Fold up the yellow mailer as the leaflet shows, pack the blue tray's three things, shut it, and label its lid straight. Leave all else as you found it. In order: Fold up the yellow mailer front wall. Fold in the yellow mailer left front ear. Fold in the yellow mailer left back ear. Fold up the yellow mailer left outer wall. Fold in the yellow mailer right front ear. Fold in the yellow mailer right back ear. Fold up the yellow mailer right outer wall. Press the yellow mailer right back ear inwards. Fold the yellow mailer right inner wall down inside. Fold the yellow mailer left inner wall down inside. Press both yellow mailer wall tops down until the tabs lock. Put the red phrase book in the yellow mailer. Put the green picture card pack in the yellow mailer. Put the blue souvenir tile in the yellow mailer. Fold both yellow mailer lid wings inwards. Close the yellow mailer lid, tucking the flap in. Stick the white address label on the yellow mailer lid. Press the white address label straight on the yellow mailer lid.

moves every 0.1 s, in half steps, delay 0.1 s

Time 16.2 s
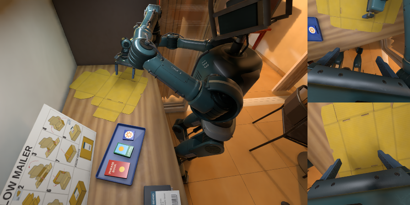C548 R458662454493597475404500527110e535608482 L502612438500600500537500593110e493566364

hold
hold
B504496502
B511490506
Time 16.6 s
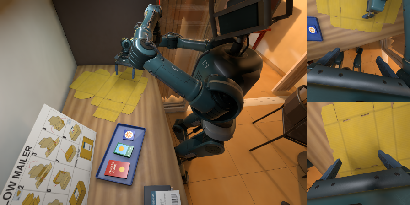C548 R458662454493597475404500527110e535608482 L502612438499600500537500593110e493566364

B516486509
B514488508
B507494504
hold
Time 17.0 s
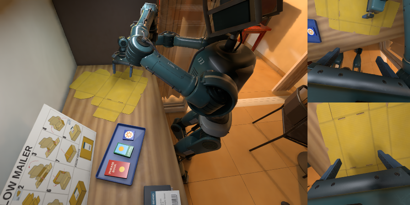C548 R452662458494597475403500525110e530608487 L497612444500600500535500594110e490566368

hold
hold
hold
hold
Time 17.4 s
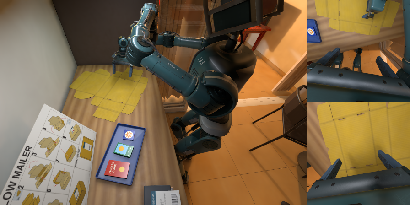C548 R453662457493597475403500525110e530608487 L497612443500600500535500594110e490566368

R500500500500500500460 L500504497500502500460
R499508498500500500460 L496524491500516500460
R498514494500500500460 L491544482500530500460
R498518494500500500460 L491554477500536500460
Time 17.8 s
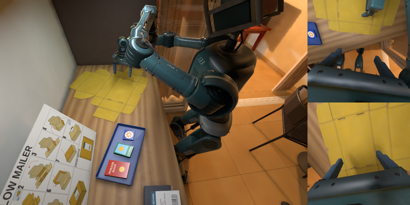C548 R453663457493597475403500525096e530608487 L497615441499600500543500590093e489567367

R498518494500500500460 L492554476500538500460
R498518494500500500460 L492554476500538500460
R498518494500502500460 L491554477500538500460
R498518494500502500460 L489552476500536500460e488526477
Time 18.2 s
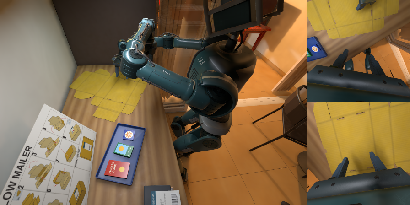C548 R452667456493597475403500525060e529610486 L495627436500600501567500574057e485575362

R498516494500500500460 L491552477500536500460e489522476
R496516495500500500460 L492554476500536500460
R498518497500500500463 L492554476499536498465
R499520496 L491554477500538500500
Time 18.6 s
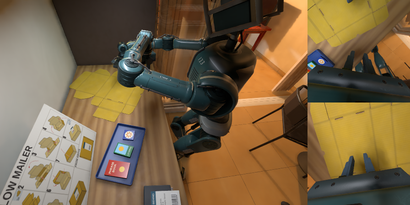C548 R452671455493597475403500526024e529612484 L493639431500600500585500553021e482581357

R498518494 L491554477500538500500
R498516494 L492554476498536501500
R498516497500502500500 L491554477500536500500
R499518498 L491554477500538500500
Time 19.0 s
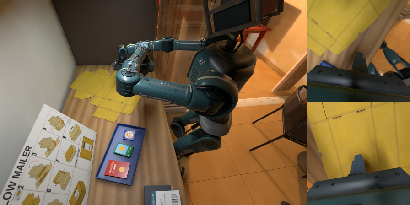C548 R451674454493597475403500526000e528614482 L492651426500600500596500527000e481588352

R499520498 L491554477500538500500e497522482
R499518498 L492552476500536500500
R500518500 L492552476500536500500
R502518499 L491554474500536500500
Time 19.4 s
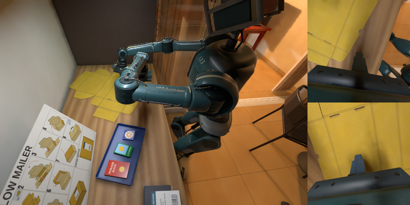C548 R451678453493597475404500527000e528615480 L490663421500600500600500498000e480594347

R500518500 L491556477500536500500
R500518500 L491568477500528500500
R500518500 L492572479500516500500
R500520500 L495548486
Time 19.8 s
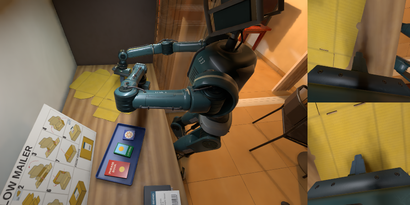C548 R451683453493597475404500527000e528617479 L488677415500600500597500475000e480601343

R500520500 L498516497500502500500
R500522500
R500520500
R500520500
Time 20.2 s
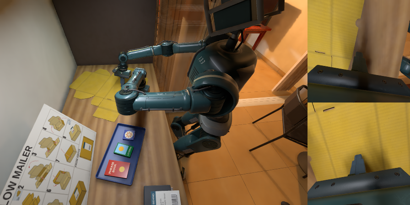C548 R451686453493597475404500527000e528619477 L488680414500600500596500473000e480604342

hold
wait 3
L496500501
hold
L496502501
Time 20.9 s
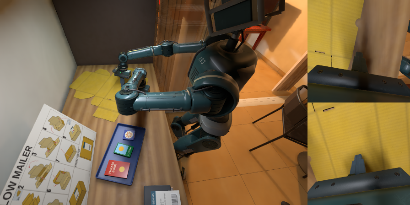C548 R451686453493597475404500527000e528619477 L488680414500600500596500473000e480604342

hold
hold
R500512500
R501506502 L501502502
R514504505 L515500507e499494508
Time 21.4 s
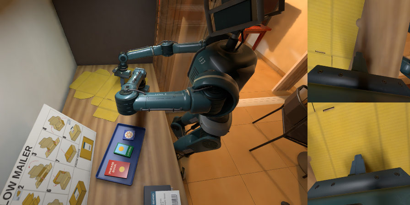C548 R451686453493597475404500527000e528619477 L487681414500600500596500473000e480604342

R530504510 L531500512e499492518
R541504515e531506559 L538498514e500498520
R542504516e530500555 L538500514
R541504515 L537502513500498500500
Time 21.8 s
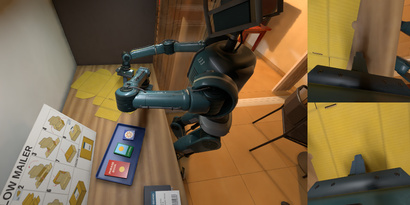C548 R457686455492597475404499527000e532620486 L494680417500600500596500473000e480603345

R540504513 L537502513
R537504513 L534500512
R533504511 L531500512
R523504508 L520500507
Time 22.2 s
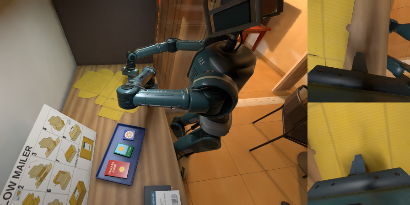C548 R465686458493597475404500527000e538621495 L502681419500600500597500474000e480604350

R512504503 L511500504
R506504501500498500500
hold
R501504502
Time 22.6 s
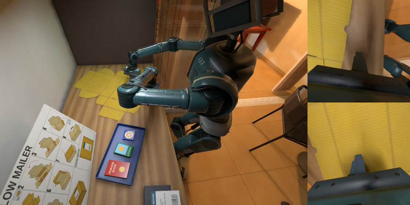C548 R467686459492597475403499526000e541621498 L504680420500600500597500474000e481605351

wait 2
L500502500
L484510492
L455526479
L449534475500502500500
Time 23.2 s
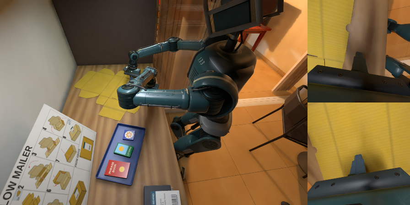C548 R467686459493596475403499526000e541621498 L501682419500600500597500474000e480605350

R500508500 L472530486
R500510500500502500500 L493522498
R500512500 L500520503
L498516501
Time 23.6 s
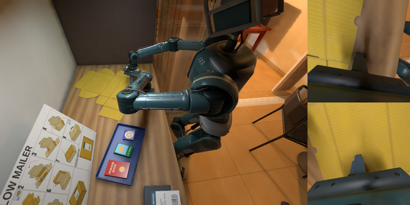C548 R467686459492596475404499527000e541621498 L496687416500600500596500473000e481608347

R500512500500500497500 L498518501
hold
hold
R500518500 L490510503
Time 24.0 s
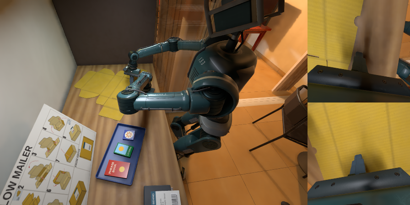C548 R467686459492597475404499527000e541621498 L496687416500600500596500473000e481608346

R500524500 L479504505
L473502507
L476502508
hold
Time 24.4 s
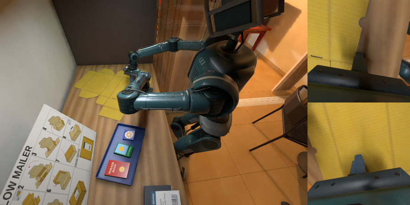C548 R467686459492597475404499527000e541621498 L493687417501600500596499473000e481608347

hold
hold
L485500506
L483498507
R502526499 L485492506
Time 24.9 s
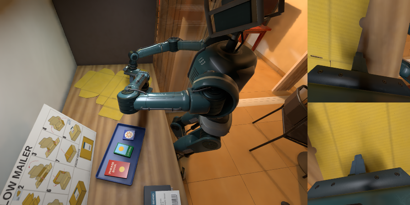C548 R467686459492597475404499527000e541621498 L492687417501600499596499473000e481608347

L488486507
L489478508
L486468508e497476500
L478456511e497468502
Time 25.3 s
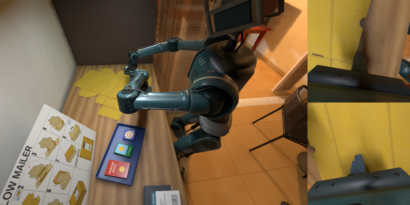C548 R467686459492597475404499527000e541621498 L491685417501600499596499473000e480607347

L476452511
L500470503
L530500493
L533528491
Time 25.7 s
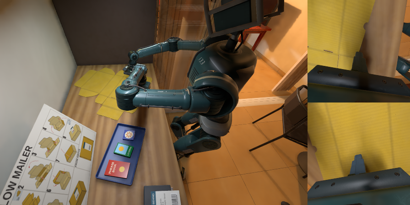C548 R467686459492597475404499527000e541621498 L489677418500600500596500473000e480601346

L522544493
L509544498
L498538501
L484522505
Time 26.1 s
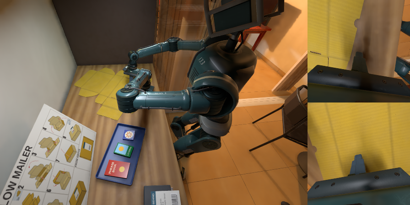C548 R467686459492597475404499527000e541621498 L495684417500600500596500473000e480606346

L476508508
L478492507
L482478506
L478462507
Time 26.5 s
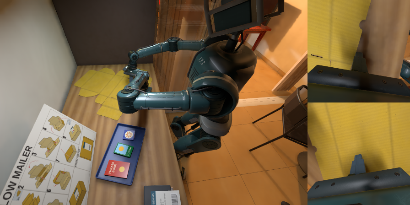C548 R467686459492597475404499527000e541621498 L491686418500600500596500473000e481607347

L473454507e497468502
L466454511
L457462512
L449474515
